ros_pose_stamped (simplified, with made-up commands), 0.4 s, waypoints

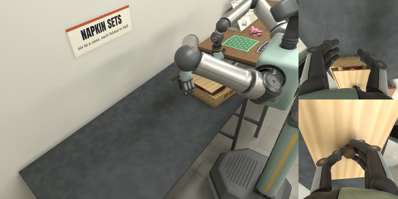R 418 -141 131, -8 2 -100, -99 12 8, 18, tips 0 -17 145, 23 12 146, 0 18 148, -23 13 146. L 476 168 155, 0 -1 -100, 91 -41 1, 46, tips 0 33 145, 23 -31 147, 0 -31 147, -23 -31 147. Base. Camera -17 1048 934, 51 -58 -64, -79 -60 -9
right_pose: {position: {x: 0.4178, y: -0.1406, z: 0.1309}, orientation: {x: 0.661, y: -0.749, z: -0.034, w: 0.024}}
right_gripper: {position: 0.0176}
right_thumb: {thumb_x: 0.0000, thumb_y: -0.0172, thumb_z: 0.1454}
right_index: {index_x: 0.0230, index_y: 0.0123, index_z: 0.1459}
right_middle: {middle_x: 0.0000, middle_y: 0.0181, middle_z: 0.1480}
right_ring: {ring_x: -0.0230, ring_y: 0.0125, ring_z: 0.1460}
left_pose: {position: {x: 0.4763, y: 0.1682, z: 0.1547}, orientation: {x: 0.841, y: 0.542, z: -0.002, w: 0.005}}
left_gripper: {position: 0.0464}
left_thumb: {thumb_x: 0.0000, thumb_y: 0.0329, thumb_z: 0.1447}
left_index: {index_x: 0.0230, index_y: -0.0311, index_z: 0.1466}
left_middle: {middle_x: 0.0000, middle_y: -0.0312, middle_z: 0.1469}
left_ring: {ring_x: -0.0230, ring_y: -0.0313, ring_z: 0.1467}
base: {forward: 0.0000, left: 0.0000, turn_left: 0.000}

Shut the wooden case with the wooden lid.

right_pose: {position: {x: 0.3909, y: -0.1338, z: 0.1232}, orientation: {x: 0.661, y: -0.749, z: -0.036, w: 0.026}}
right_gripper: {position: 0.0031}
right_thumb: {thumb_x: 0.0000, thumb_y: -0.0135, thumb_z: 0.1444}
right_index: {index_x: 0.0230, index_y: 0.0133, index_z: 0.1459}
right_middle: {middle_x: 0.0000, middle_y: 0.0111, middle_z: 0.1460}
right_ring: {ring_x: -0.0230, ring_y: 0.0135, ring_z: 0.1460}
left_pose: {position: {x: 0.4762, y: 0.1684, z: 0.1546}, orientation: {x: 0.841, y: 0.542, z: -0.002, w: 0.005}}
left_gripper: {position: 0.0472}
left_thumb: {thumb_x: 0.0000, thumb_y: 0.0339, thumb_z: 0.1446}
left_index: {index_x: 0.0230, index_y: -0.0315, index_z: 0.1466}
left_middle: {middle_x: 0.0000, middle_y: -0.0314, middle_z: 0.1469}
left_ring: {ring_x: -0.0230, ring_y: -0.0317, ring_z: 0.1466}
base: {forward: 0.0000, left: 0.0001, turn_left: 0.000}
